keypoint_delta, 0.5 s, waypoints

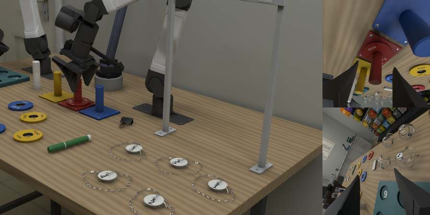R -638 401 1590, 5 26 -96, -72 68 14, 75. L -230 448 1388, -36 92 15, -38 0 -93, 75. Camera 513, 1 34 94, 100 -4 0

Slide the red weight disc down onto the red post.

R500500500 L516426493499500501499500501
